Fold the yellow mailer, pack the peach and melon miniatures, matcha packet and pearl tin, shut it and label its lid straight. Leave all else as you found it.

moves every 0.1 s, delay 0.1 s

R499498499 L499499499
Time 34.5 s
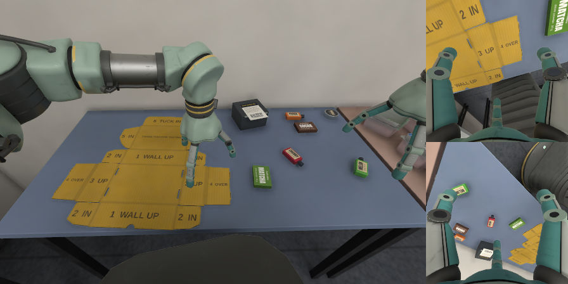C543 R597574327500600500402500479142t500418647i571541647m429541647e618492264 L493595336500600500598500521142t500582647i571459647m429459647e429528308

R500498499
R501499499501501501500
R504500499501502502500
R508501499502504504500
R512503499503506505500e516517493
R514506499503508507500e522524491
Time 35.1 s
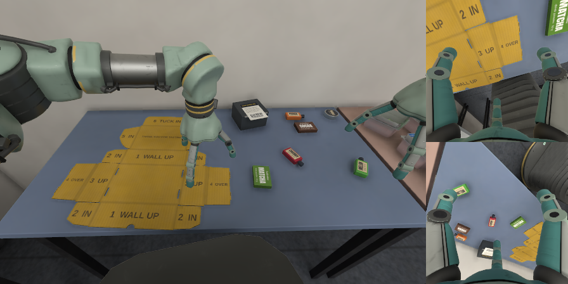C543 R599575328496600502401496484142t500418647i571541647m429541647e622495262 L493595336500600500598500521142t500582647i571459647m429459647e429529308

R515509500503509509500e525530490
R516512501503510511500e526534491
R516516503503511512500e527541491
R513520504503511514500e528547493
R509525507502510515500e527554497
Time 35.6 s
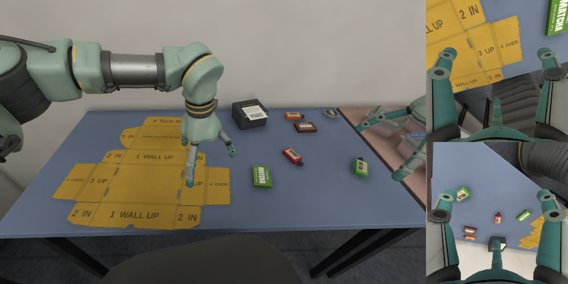C543 R606581329479597508402479498142t500418647i571541647m429541647e633511256 L493595336500600500598500521142t500582647i571459647m429459647e429529308

R503529510501509516500e524557502
R497534513500508517500e521564508
R488536518500507517500e516566515
R478536523499505517500e510567525
R468535527498502516500e504566534
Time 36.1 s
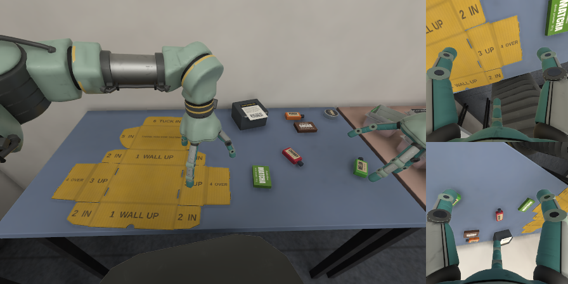C543 R603596337456589512412454510142t500418647i571541647m429541647e642538260 L493595336500600500598500521142t500582647i571459647m429459647e429529308

R457532531498499515500
R448528534498497513500e489558549
R440523535497495511500e481550555
R434517535496493508500e473541561
R430512534496491505500e467530563
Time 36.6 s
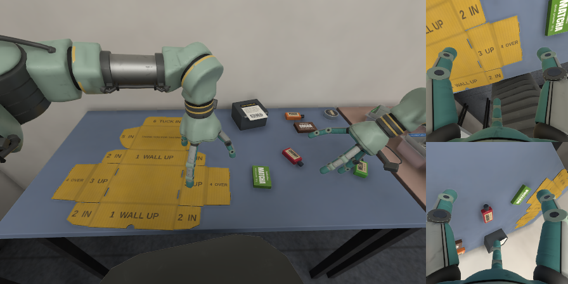C543 R579609351438579505422438509142t500418647i571541647m429541647e636562281 L493595336500600500598500521142t500582647i571459647m429459647e429529308

R428507531496490501500e461519565
R428503528497489498500e457509563
R430498525498489494500e454501559
R434493523500490492500e451492557
R439488520501491490500e451483551
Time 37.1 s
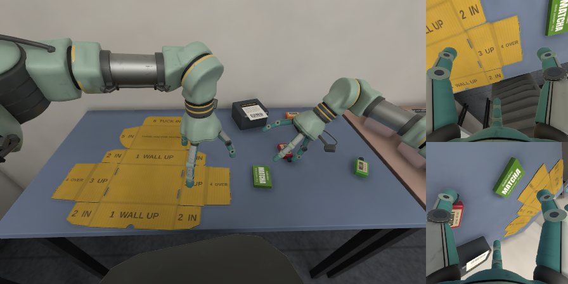C543 R548611363442581491419441499142t500418647i571541647m429541647e617566307 L493595336500600500598500521142t500582647i571459647m429459647e429528307

R445485517502491489500e452479544
R451483514503492488500e454476537
R457482512504493488500e456473532
R463482511505495489500e461474526
R469483509505496490500e464475520 Le500503500
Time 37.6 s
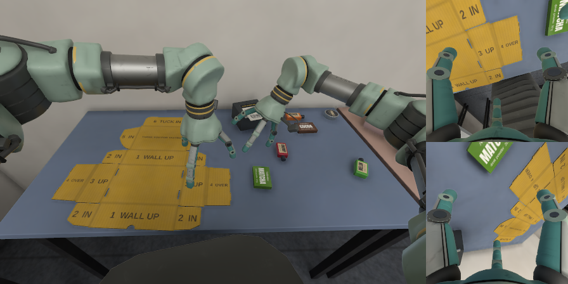C543 R527605370458590488411457486142t500418647i571541647m429541647e598555323 L493595335500600500598500521142t500582647i571459647m429459647e429528307

R475483508505497491500e468477516
R481485506505498492500
R486488504504499494500
R491491502503499496500
R495495500
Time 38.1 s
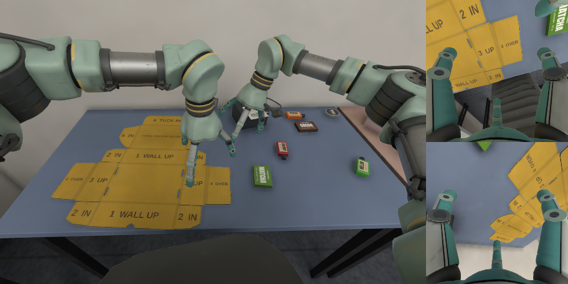C543 R520598374469595493407468481142t500418647i571541647m429541647e588546328 L494594335500600500598500521142t500582647i571459647m429459647e430528307

hold
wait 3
R499497498
R499497497
hold
R499498498
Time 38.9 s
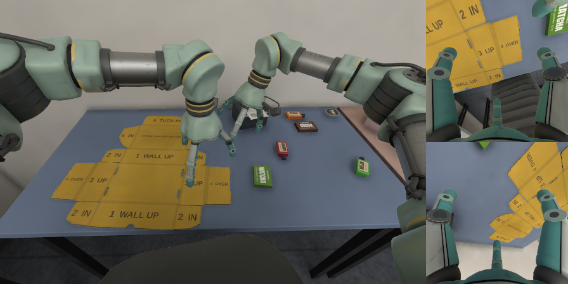C543 R519598373469595494407469480142t500418647i571541647m429541647e588546328 L493594336500600500598500521142t500582647i571459647m429459647e430528307

hold
hold
R499498498500500499500t500508500i494496500m506496500 L494499500500492499500t500492500i493504500m507504500
Rt500512500i490494500m510494500 L488499502499484498500t500488500i489506500m511506500
Rt500511500i490494500m510494500 L483499503499478498500t500489500i490506500m510506500
R498498499t500509499i491495499m509495499 L482500503499477498500t500491500i491505500m509505500
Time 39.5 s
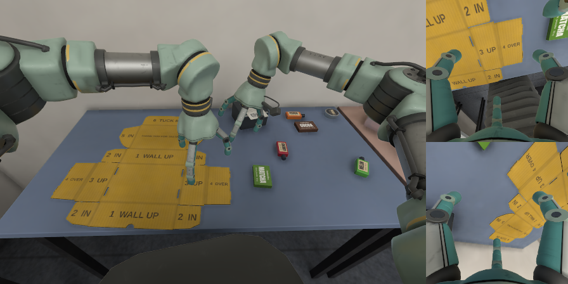C543 R519598373470595494407469480126t500429647i562535647m438535647e588545328 L490594336502600499594499535126t500571647i561465647m439465647e426529307

Rt500506500i491495500m509495500 L482500503499477498500t500494500i490506500m510506500
Rt500505500i490495500m510495500 L483500504499477498500t500495500i490506500m510506500
Rt500505500i490494500m510494500 L482499504498477498500t500495500i491505500m509505500
Rt500507500i490494500m510494500 L482499504498477498500t500493500i490506500m510506500
Rt500508500i490494500m510494500 L482500504499477498500t500492500i490506500m510506500
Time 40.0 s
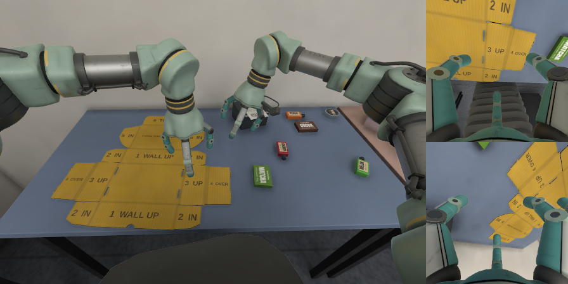C543 R519598373470595494407469480099t500438647i548528647m452528647e587545328 L483595338505600498575497566100t500562647i548472647m452472647e418531305

Rt500508500i490494500m510494500 L483500503499477498500t500492500i490506500m510506500
Rt500508500i490494500m510494500 L483500503499478498500t500492500i490506500m510506500
Rt500508500i490494500m510494500 L483499503499478498500t500492500i490506500m510506500
Rt500509500i489494500m511494500 L482499504499477498500t500491500i489506500m511506500
Rt500510500i489494500m511494500 L482499504499477498500t500491500i489506500m511506500
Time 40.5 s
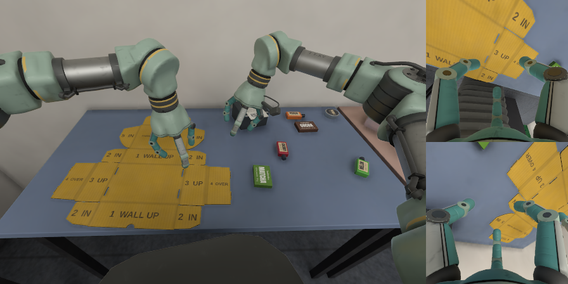C543 R519598373470595494407469480069t500451647i534519647m466519647e588545328 L476595340509600499548497588069t500550647i534481647m466481647e411534303

Rt500512500i489494500m511494500 L482500503498477498500t500488500i489506500m511506500
Rt500512500i495497500m505497500 L483500503498477498500t500488500i495503500m505503500
Rt500512500i496497500m505497500 L483500503499477498500t500487500i496503500m504503500
Rt500512500 L483499504499477498500t500487500
Rt500507498i488493496m512493496 L483500503499478498500t500492498i488507496m512507496
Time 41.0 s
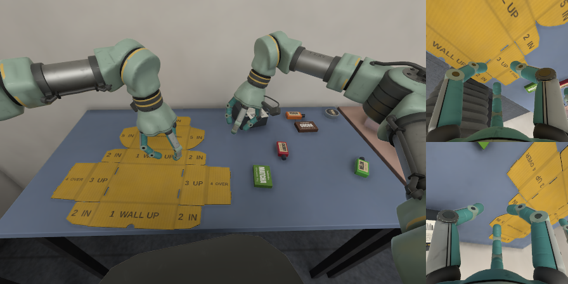C543 R519598373470595494407469480042t500468647i524514647m476514647e588545328 L468596343512599500513498599042t500531647i524486647m476486647e404537300

Rt500503500i499500500m501500500 L483500503499478498500t500497500i499500500m501500500
Rt500506498i492496497m507496497 L483500503498478498500t500498500
Rt500502501i504503502m495503502 L482500504498477498500
Rm496502501 L483499504497477497500
L483499504497477497500
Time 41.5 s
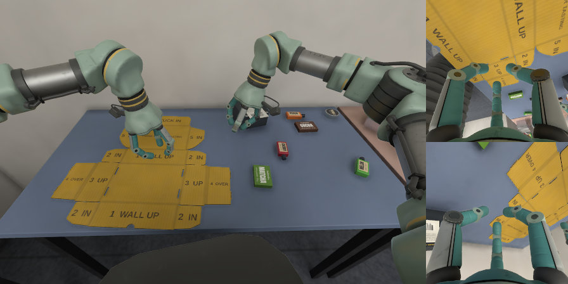C543 R519597373470595494407469480033t500474646i520512646m480512646e588545328 L461596345515599502478501598037t500526647i523487647m477487647e398539297

Ri503501500 L483499503496478497500
L483500503496478498500
L483500503495478498500
L483500504495478497500
L483500504495478497500
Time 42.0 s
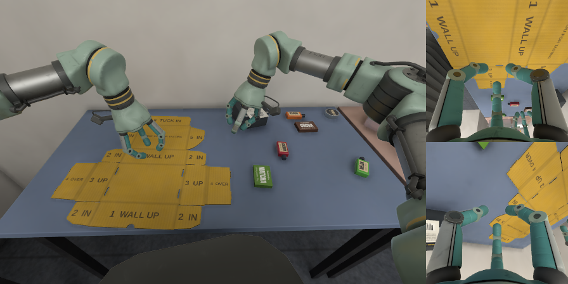C543 R519597373470595494407469480036t500474647i523513646m477513647e588545328 L453596347519598501447509584037t500526647i523487647m477487647e394542294

L483500504495478497500
L483500503495477498500
L483500503495477498500
L483499503496478497500
L483499504496478497500
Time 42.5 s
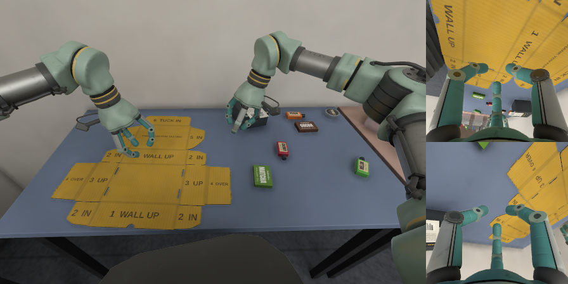C543 R519597373470595494407469480037t500474647i523513646m477513647e588545328 L446597349522597501422517560037t500526647i523487647m477487647e390544292

L483499504496478497500
L483500504495478497500
L483500503495478497500
L483500503495478497500
L484499503495478498500
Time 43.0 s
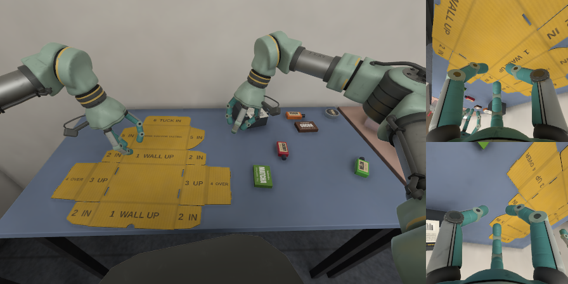C543 R519597373470595494407469480037t500474647i523513646m477513647e588545328 L438597351527596503407525529037t500526647i523487647m477487647e386547289

L483499504495478498500
L483500504495477498500
L483500503495477497500
L484500503495478497500
L484499503496479497500
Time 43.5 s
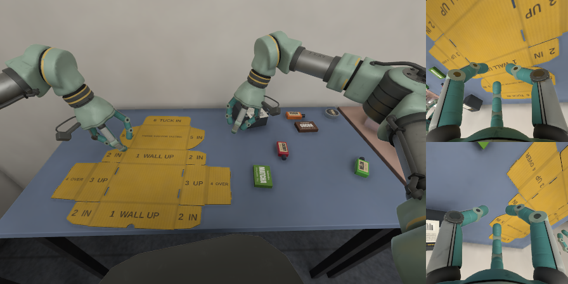C543 R519597373470595494407469480037t500474647i523513646m477513647e588545328 L431598353529595505405530493037t500526647i523487647m477487647e384549286

L490499502497486498500
hold
L500499499
hold
hold
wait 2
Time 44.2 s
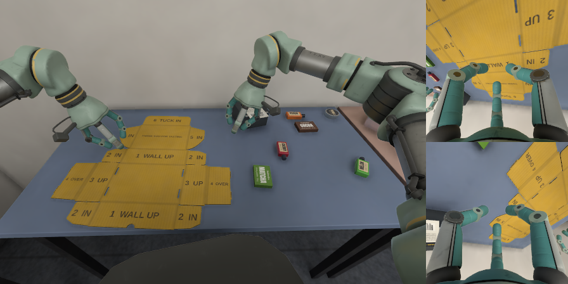C543 R519597373470595494407469480037t500474647i523513646m477513647e588545328 L428598354530595506407531481037t500526647i523487647m477487647e383549285

L500498498
hold
hold
L501498498
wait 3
B499507496
B498519490
L498499498 B497533482
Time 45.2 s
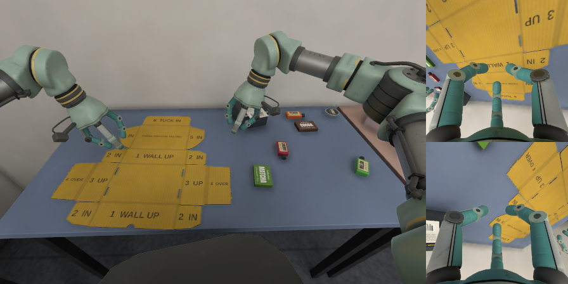C543 R518598373470595493407469480037t500474647i523513646m477513647e586545327 L428597353530595506407530480037t500526647i523487647m477487647e381549284

B496545476
B496555470
B495562466
B495565464
B495565464
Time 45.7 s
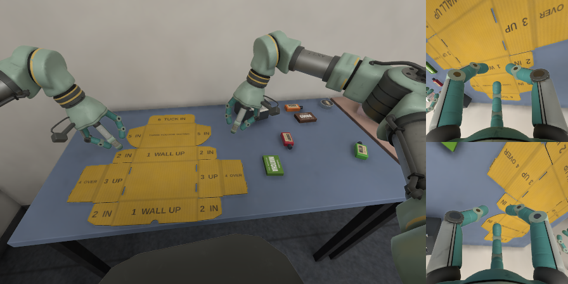C543 R519597373470595494407470480037t500474647i523513646m477513647e588545328 L428597353531595506407531480037t500526647i523487647m477487647e382549285

B496562466
B496557469
B496548474
B497537480
B498524487
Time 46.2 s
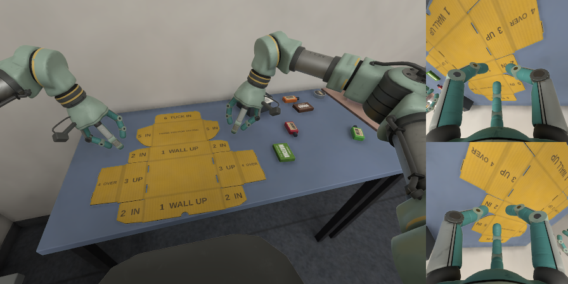C543 R520597374471595494407470480037t500474647i523513646m477513647e590545329 L429598354531595506407531480037t500526647i523487647m477487647e384549286

hold
hold
hold
hold
hold
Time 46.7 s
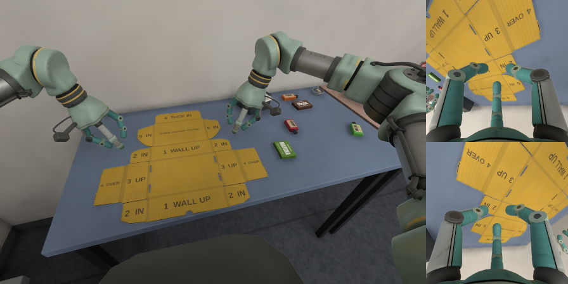C543 R519598373470595494407469480037t500474647i523513646m477513647e587545328 L428597353530595506407531481037t500526647i523487647m477487647e382549285

hold
hold
hold
hold
R496514508500500499500 L502514510500500501500
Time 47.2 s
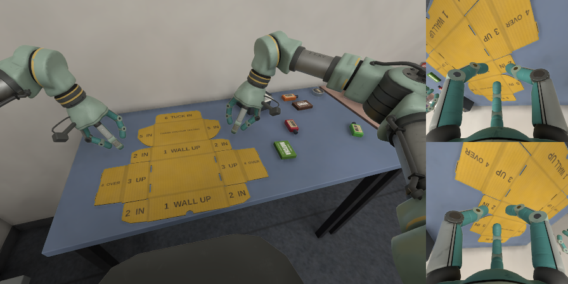C543 R519597373470595494407469480037t500474647i523513646m477513647e588545328 L428597353530595506407531481037t500526647i523487647m477487647e382549285

R491529517501500498500 L502529521500500503500
R487542524501500497500 L502542529500500504500
R488545525501500497500 L502544530500500504500
R490546518 L503545522
R493544510501500498500 L504544514500500502500
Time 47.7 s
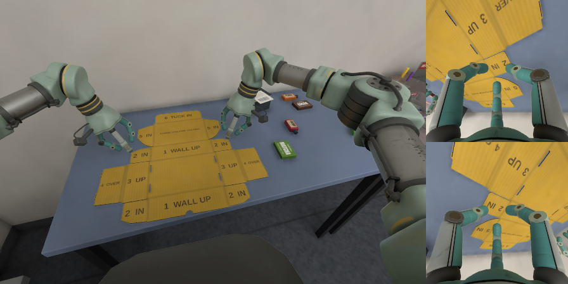C543 R514614382474596494406473480037t500474647i523513646m477513647e577554332 L429614364526596505406527480037t500526647i523487647m477487647e392556293

R496533504 L502533506
R498519501 L501520502
R500509499 L500509499
R500506498 L501506498
hold
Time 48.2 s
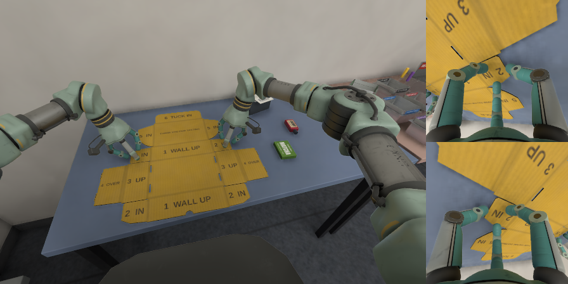C543 R513624384475597495406474480036t500474647i523513646m477513647e574559333 L429624366525597505405526480037t500526647i523487647m477487647e395562295

L500501499
Lt500501500
Rt500498500
hold
Rt500498501 Lt500502501
R499499498t500498501 L502499499
R498498498 L503498499
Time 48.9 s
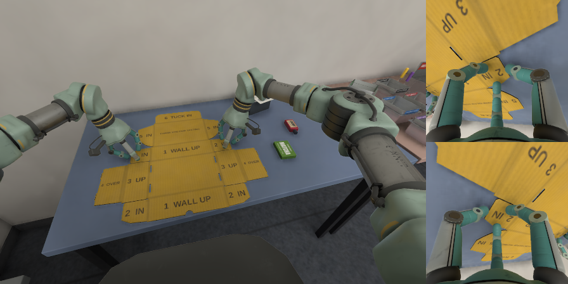C543 R513625384475597495406474480036t500475646i523513646m477513647e573559333 L429625367525597505405526480036t500525646i523487647m477487647e395562296

R495498498t500497501 L505498500t500503501
R493499497t500498501 L507499500
R492499496 L509499500
R492499496500500502500 L509499500501500499500
R497497498498501508500 L505497499502500492500
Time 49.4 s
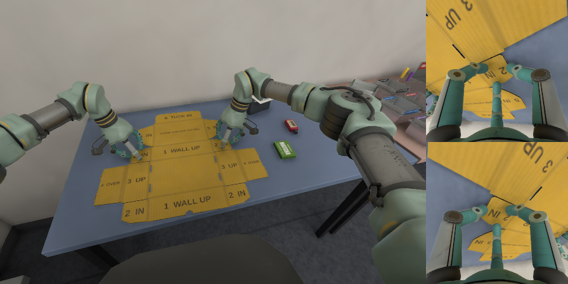C543 R511624383474597495406474480038t500472647i523513646m477513647e572559333 L432624367525597505405526480039t500529647i523487647m477487647e396562296

R501496499496500516500 L500496498503500484500t500499500
R505496500495500522500t500503500 L496495498504500478500t500496500
R505495499495500524500 L495495498504500476500
R505492499496500524500t500504499 L495492497505500475500t500496500
R505491499496500523500t500504499 L496491498505500477500t500495499
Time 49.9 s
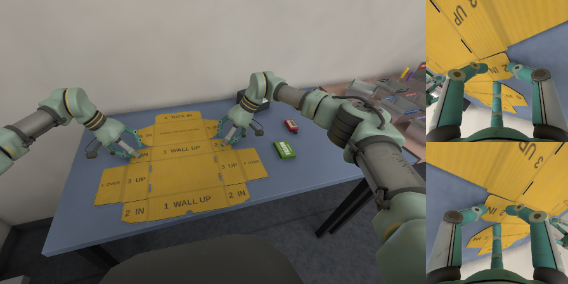C543 R512622384449585489417448483039t500470648i523513646m477513647e580566330 L431622367551585510416552482040t500530648i523487647m477487647e390569291

R501492499497500516500t500505498 L496492498504500483500t500494498
R497494498498500509500t500506498 L497494498t500493498
R490496498t500507498 L495496498t500493498
R486497498t500508498 L492497499t500493498
R483498498t500508498 L490498499t500493498
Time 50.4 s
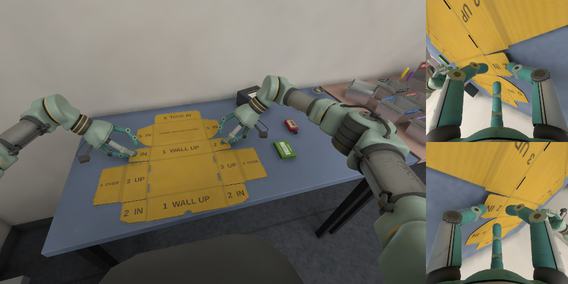C543 R511620384438577487424436485039t500470647i523513646m477513647e582569329 L427620367562577513425564484038t500529647i523487647m477487647e387571288

R483498497t500509498 L490498499t500493497
R483498497 L490498499t500493497
R483498497t500509497 L491498499
R485498497t500509497 L493498499t500494498
R488497497500500502500 L497497499
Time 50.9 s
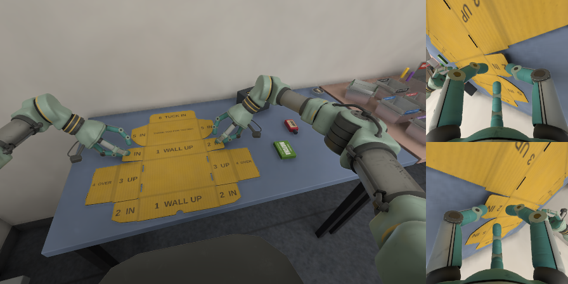C543 R505620384438577487424437484037t500472647i523513646m477513647e578569330 L421620367562577514425564484037t500526646i523487647m477487647e387570288

R490489497499500507500 L502489499501500493500
R491481497498500512500t500509498 L506481500502500488500
R487475495497499514500 L513474501503501486500
R481474494498499513500 L520474502503501488500t500493499
R471477492498499510500 L529476503502501491500
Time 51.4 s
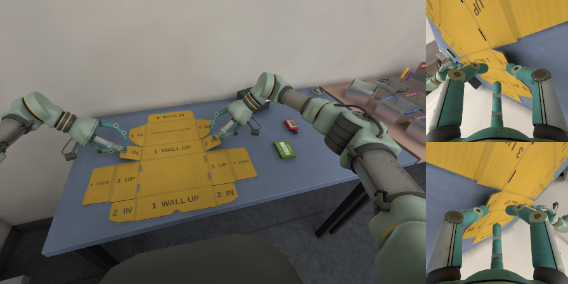C543 R502612384429569486433427486033t500479645i523513646m477513647e578569331 L422612368571569516433573486035t500523645i523487647m477487647e387570288

R466483491t500502500 L534482505501501494500
R464489491t500496502 L538489505t500503502
R464494491499500502500t500492503 L538494505500500498500t500507503
R465500491499500504500t500490504 L536500505501500496500t500509504
R468506491499500506500t500489504 L533506504501500494500t500511505
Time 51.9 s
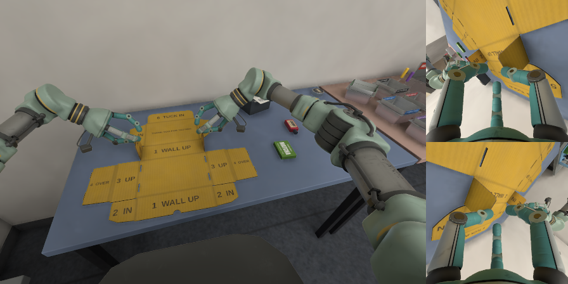C543 R487607381425564484438423487031t500483644i523513646m477513647e572570332 L438607370575564516437577487031t500518644i523487647m477487647e390571290

R471514492499500506500t500488504 L530514504501500494500t500512504
R474519493t500487504 L527520503t500513504
R478520495500500497500t500491502 L524520503499500503500t500509502
R483518495502500490500t500494501 L519518502498500510500t500505501
R487516495503500485500t500497501 L515516501498500515500
